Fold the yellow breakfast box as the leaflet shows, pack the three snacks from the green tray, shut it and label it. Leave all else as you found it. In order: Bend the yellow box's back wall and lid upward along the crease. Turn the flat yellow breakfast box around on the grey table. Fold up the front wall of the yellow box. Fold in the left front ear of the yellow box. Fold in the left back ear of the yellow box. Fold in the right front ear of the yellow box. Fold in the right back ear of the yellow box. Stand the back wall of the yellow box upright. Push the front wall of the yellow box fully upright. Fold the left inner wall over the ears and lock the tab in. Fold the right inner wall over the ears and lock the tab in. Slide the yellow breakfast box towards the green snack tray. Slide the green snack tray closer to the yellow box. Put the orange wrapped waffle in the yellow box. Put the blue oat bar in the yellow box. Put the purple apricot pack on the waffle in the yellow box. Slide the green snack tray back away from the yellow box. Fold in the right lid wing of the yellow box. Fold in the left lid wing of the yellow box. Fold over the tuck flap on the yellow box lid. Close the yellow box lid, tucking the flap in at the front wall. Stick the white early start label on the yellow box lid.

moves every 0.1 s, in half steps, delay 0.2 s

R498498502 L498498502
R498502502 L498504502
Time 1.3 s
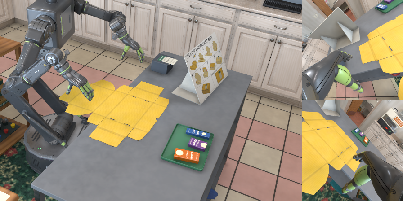C536 R436748589500600499599500484096t515488623i521606624m504606625r487607622l472604602e357750603 L495755696501600500401501517096t515512623i521394624m504394625r487393622l472396602e467728775

R498516502e500520500 L498518502e500518498
R500532504e500536498 L498532502e500536498
R498536504e502542498 L498536504e500542498
R498524502e502530498 L500524502e500530498
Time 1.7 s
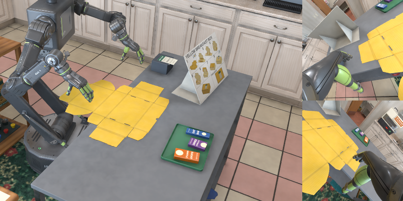C536 R436753589499600500599500484096t515488623i521606624m504606625r487607622l472604602e357754604 L495759696501600500401501517096t515512623i521394624m504394625r487393622l472396602e467732775

R498510502 L500510502
R500500502
hold
hold
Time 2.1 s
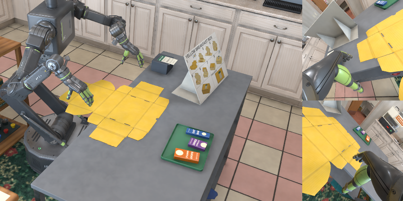C536 R436756589500600500599500484096t515488623i521606624m504606625r487607622l472604602e357758603 L495762696501600500401501517096t515512623i521394624m504394625r487393622l472396602e467735775

hold
hold
B500494494
B499483485
B499470474
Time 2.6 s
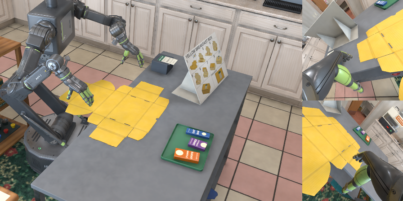C536 R436756589500600499599500484096t515488623i521606624m504606625r487607622l472604602e357758603 L495762696501600500401501517096t515512623i521394624m504394625r487393622l472396602e467736775

B498460466
B497452459
B496448455
B496448454
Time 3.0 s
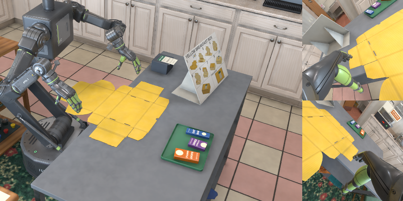C536 R419756567499600499597500474096t515488623i521606624m504606625r487607622l472604602e342758590 L488763668501600500404501527096t515512623i521394624m504394625r487393622l472396602e468736749

B497451457
B498457462
B498465470
B498476479
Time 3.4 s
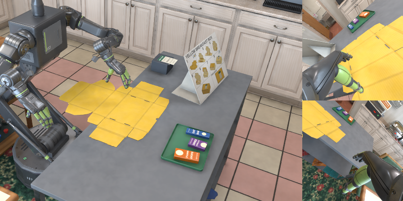C536 R393757542500600500592500462096t515488623i521606624m504606625r487607622l472604602e320758574 L474762633501600501408501539096t515512623i521394624m504394625r487393622l472396602e465736716

B499488489
hold
hold
hold
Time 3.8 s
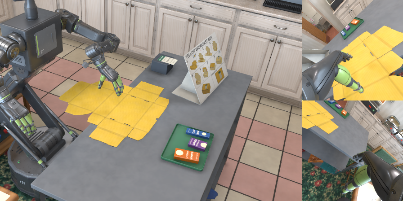C536 R384756535500600500591500458096t515488623i521606624m504606625r487607622l472604602e312758569 L469762622501600500410501543096t515512623i521394624m504394625r487393622l472396602e463736707

hold
hold
hold
hold
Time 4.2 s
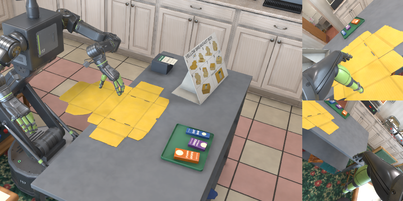C536 R385756535499600500591500458096t515488623i521606624m504606625r487607622l472604602e312758570 L470762623501600500410501543096t515512623i521394624m504394625r487393622l472396602e463736706

hold
L500498504t516492501i501491496m500488497r499487495l497493496
Lt520486501i502493497m500483495r498484493l496496497
Lt517485500i503493497m501484494r497484493l495496497
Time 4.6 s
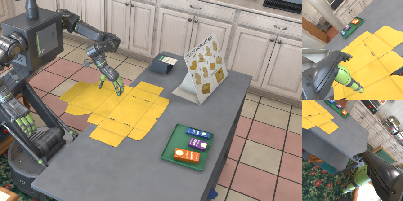C536 R384756535499600500591500458096t515488623i521606624m504606625r487607622l472604602e312758570 L469762623501600500410501543096t516512623i521394624m504393625r487393621l472395602e463736706

Lt510485499i502493497m501484493r497485491l496496497
Lt506489499m500484492r498486490
Lt505493499i501493497m500487493r498486489
Lt506497499i501494497m500490494r499488489l499495496
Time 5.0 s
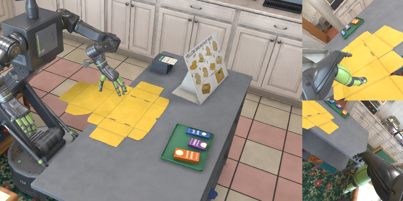C536 R384756535499600500591500458096t515488623i521606624m504606625r487607622l472604602e312758570 L469762623501600500410501543096t538492624i524385620m505368616r484368609l467391600e463736706

Lt508499498i501494496m500493495r499492492l499495496
Lt509500498i500494496m500494497r499495495
Lt507500498i500494496m500495498l498496496
Lt503501499i501491494m500496498l498496496
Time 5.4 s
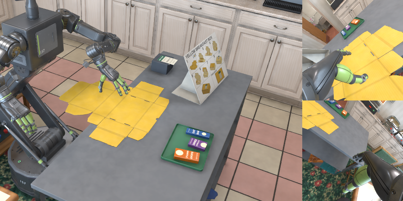C536 R384756535499600500591500458096t515488623i521606624m504606625r487607622l472604602e312758570 L469762623501600500410501543096t547489622i525378616m504357609r482356598l466387597e463736706

Lt503502499i501492493m500495496l498496496
Li501494495m500494495
Lt502501499i500494495l499496496
Lt502500499m500497497l499496496
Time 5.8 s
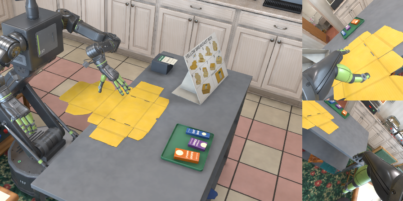C536 R384756535499600500591500458096t515488623i521606624m504606625r487607622l472604602e312758570 L469762623501600500410501543096t551490620i525370611m504351606r482355597l465386595e463736706

L498496504t502498499l499496496
Lt502498499i501495495l499496496
Lt502498499i501495495l499496496
Lt503499499i501495495l498496496
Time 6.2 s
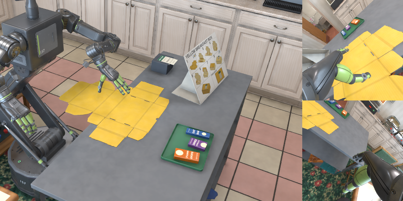C536 R384756535499600500591500458096t515488623i521606624m504606625r487607622l472604602e312758570 L469762623501600500410501543096t553490619i525364606m504347602r482355597l464384593e463736706

Li501495494l498496496
Rt519510500i501509496m500515496r498516494l497506496 Lt503500499i501495494l498496496
Rt520514501i502507497m500517495l496504497 Lt503500499i500495494l499496495
Rt516516500i503507497m501516494r497515493l495504497 Li500495494l499497495
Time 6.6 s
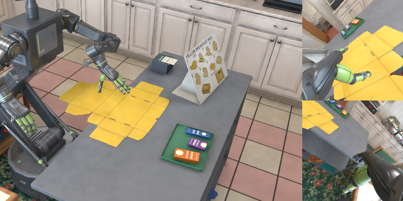C536 R384756535499600500591500458096t519490624i521607624m504610625r487611621l471605602e312758570 L469762623501600500410501543096t557488618i527359600m504347602r482355597l462379588e463735706

Rt508515499i502507497m501516493r497515491l496504497 Lt503501499i500498497l500499498
Rt505510499m500516492r498514490 Lt503503499
Rt504506499i501507496m500513492r499514489 Lt503505499i500501501
Rt505502499i501506496m500510493r499511489l499505496 Lt503505499i500502502
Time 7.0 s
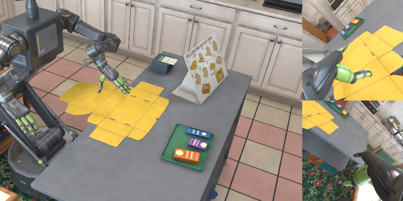C536 R384756535499600500591500458096t537509623i524615620m505633616r483633609l467608600e312758570 L469762623501600500410501543096t560490617i527355595m504347602r482355597l462377585e463735706

Rt508501498i501506496m500507495r499508491 Lt503504499
Rt509500498l499505496 Lt503501499
Rt507500498i500507496m500504498l498504496 Lt503500499
Rl498504496 Lt503500499
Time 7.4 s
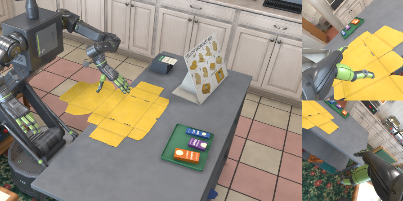C536 R384756535499600500591500458096t546511621i524618619m504644609r482644598l466612597e312758570 L469762623501600500410501543096t564496616i527357597m504347602r482355597l462377585e463735706

Rt503500499i500506496m500503498l498504496 Lt503502499
Rt503501499i501506495m500504497 Lt503504499
Ri501506495l499504496 Lt503504498
Rt503500499m500503497l499504496 Lt503503498
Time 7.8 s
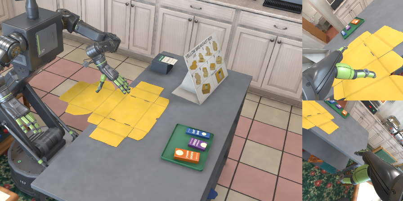C536 R384756535499600500591500458096t551511620i525624615m504648606r482644597l465614596e312758570 L469762623501600500410501543096t568497614i527357597m504347602r482355597l462377585e463735706

R498496504t503500499i501506495m500503497l499504496 Lt504501498
R498494504i501506495l499504496 Lt504500498
Rt503500499m500502499l499504496 Lt505499498
Rt503500499i500506495l499504496 Lt505498497
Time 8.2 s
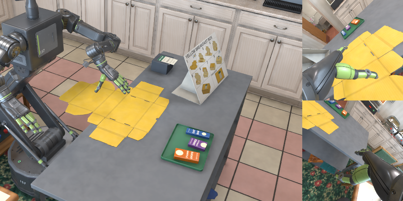C536 R384756535499600500591500458096t554512619i525627613m504652603r482644597l465615594e312758570 L469762623501600500410501543096t572499612i527357597m504347602r482355597l462377585e463735706

Rt503500499i500506495l498504496 Lt506498496
R504498508t503500499i500506495l498504496 L500498506500502500500t506497496
R527500527500492500500t503499499i501506495l498504496 L505498524500508500500t505499497
R551502551500486502500t503498499i501506495l499504495 L510498543502514502500t504500497
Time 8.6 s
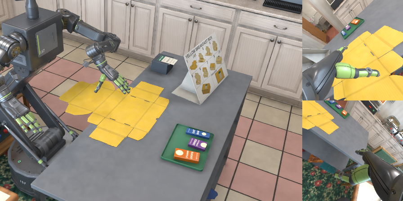C536 R384756535499600500591500458096t557512618i525631610m504653602r482644597l463619591e312758570 L469762623501600500410501543096t579497608i527357597m504347602r482355597l462377585e463735706

R563502563500482502500t503496500i501505495l499504495 L513498551502516502500t504500497
R565500563500482502500t503496500i500505495 L513498551500518502500t505499496
R565502561500482500500t503497499i500505494l499503495 L513498551502518504500
R565502561502482500500t503499499l499502497 L513498549502518504500t504498497
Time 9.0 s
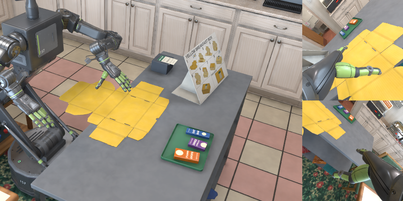C536 R395757546498600500595502468096t561508617i526636605m504653602r482644597l462623586e314756567 L471762631500600501414499552096t584496604i527357597m504347602r482355597l462377585e465736714

R567504564502482500500i501505495 L513496549502518502500t504498497
R567502564500482500500t503500499l499502497 L515498549502518502500t505499496
R567502562500482500500t503497499i501505495 L515498549502518502500t507502493
R569502562500482500500t503496498i500505494e579508486 L515498549502518502500t511501488
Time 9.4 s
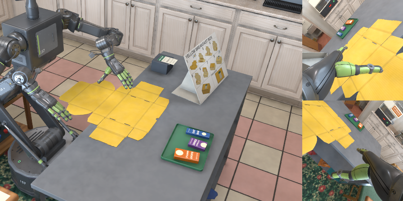C536 R410759560496600499598504482096t565506616i526641600m504653602r482644597l462624585e324749559 L475762643498600503423497564096t591494600i527357597m504347602r482355597l462377585e466736730

R571502562502482502500t503496498 L517498549500518502500t513499484
R571502564502482502500t503497498i500501499 L518498547500518504500t513496483e493490556
R569502564500482500500t503497498i501500500 L518500547502516504500t512493482e493488552
R567502562500482500500t503498498 L518500545502516502500t511492480
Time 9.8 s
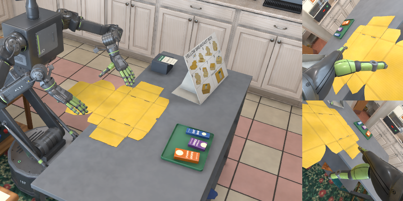C536 R424760573494600500600506495096t569502614i527645595m504653602r482644597l462624584e342751557 L478762653497600504433495574096t606493583i527357597m504347602r482355597l462377585e464735743

R567502562500482500500t504500498 L518506543502518502500t509491480
R569502560500482502500t504501498 L520510539502518502500t507490480
R569506560500482502500t504501498 L520520531502516502500t505492483
R567510558500484500500t505501498 L521528521500514502500t502494490
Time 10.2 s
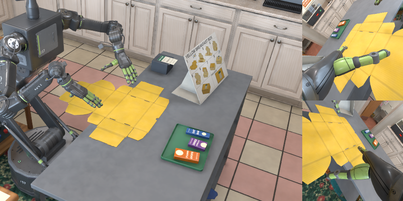C536 R439761586492600499599508508096t574501611i528645595m504653602r482644597l461624584e361754561 L482764662496600507443492582096t619482558i527357597m504347602r482355597l462377585e462734752

R562524549500486500500t504501497i499500499 L514534505t501495496
R556540541500490500500t506502496 L509536490500502500500t499494499
R549558529t507503495 L505536482t499492500
R537564518t504501497i500503496 L503534482t498492500
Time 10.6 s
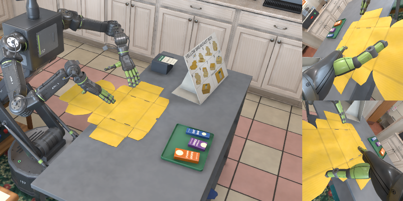C536 R451766595491600498598509517096t579502609i527644597m504653602r482644597l461624584e373755566 L486770664495600507449492585096t621475548i527357597m504347602r482355597l462377585e460735755

R520542509t504500497i501504495 L501520490t498492500
Rt504500497 Lt498493500
R498498500i500501498 Lt498494500
Rt504502497i500499501 Lt498495499
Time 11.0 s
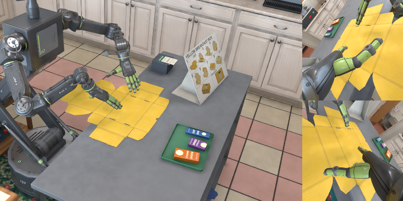C536 R458776599491600498598509518096t585504604i527645595m504653602r482644597l461624584e376759571 L487776661495600507449491586096t619465548i527357597m504347602r482355597l462377585e460739752

Rt505502496i500498503 Lt498495499
Rt505502496
R498498498t506500495i500498502l500499500 L498498498
R496498496t508499491i500500499
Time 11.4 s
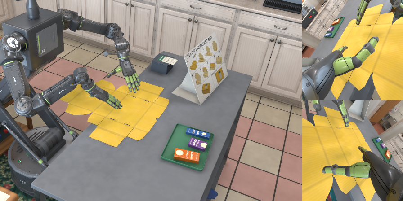C536 R458776599492600498598509518096t592505599i527645596m504653602r482644597l461625582e376760571 L487776661496600507449491585091t616457547i527357597m504347602r482355597l462377585e460739752

Rt511501487i500500499
R498498500t512507484i500500499l499502497
Rt513511480i500500501l499503496
Rt512514478
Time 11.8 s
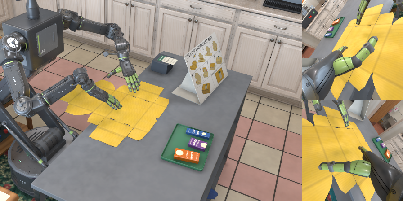C536 R458776598492600498598509518096t602506588i527644596m504653602r482644597l461623586e376760571 L487776661496600507449491585090t616457547i527357597m504347602r482355597l462377585e460739752

R477504487504492496500t509517478 L502496496504508500500
R438514461509480486500t503519483 L508492492512522501500
R409520439509474480500t499516491i500501499l500501499 L515488489518532501500
R401522435509470478500t498511496i500501498 L517488485520534499500
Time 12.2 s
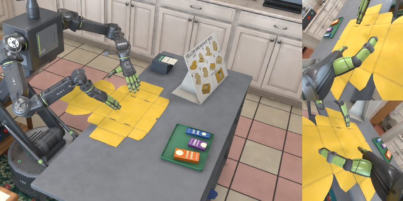C536 R453778595496600500597504525096t617528559i527644597m504653602r482644597l461625583e367761568 L488776660496599511455488589090t616457547i527357597m504347602r482355597l462377585e462738749

R405522437511470479500e359490481 L517488483520534499500
R409524441511470479500t500503498i500501498l500500501e370484493 L519488483520534501500
R411524441511470479500t500501498i500503496e384478500 L521490483520532501500
R413524443511470479500t500501498l501499501e406480507 L521490481520532499500
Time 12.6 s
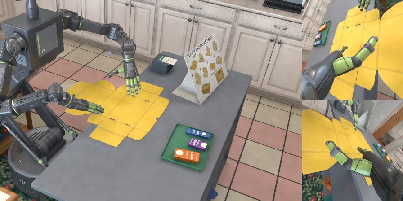C536 R436782583509599508589488543094t615539555i527643598m504653602r482644597l461625582e344760563 L491773658499597525476475594090t616457547i527357597m504347602r482355597l462377585e465735741

R421530448511470479500t500501498l501499502e431496516 L521488477520534499500
R434546457513472479500t500501497 L519488473520534499500
R455570472515476477500l500499501 L520490471518534501500
R482594491519482477500t501501498 L522490471518534501500
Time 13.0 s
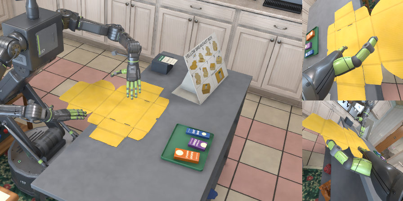C536 R418789570524595522572468561093t615541552i527644596m504653602r482644597l462624585e320758566 L497771653508591541502459591090t616457547i527357597m504347602r482355597l462377585e468728723

R506608508521486477500t501501498 L522490469520534499500
R519610519521490479500t500502498 L520490465520534499500
R530586540515494483500t500501498 L516500469516530499500
R541546566509496490500t500501498 L511518477512522499500
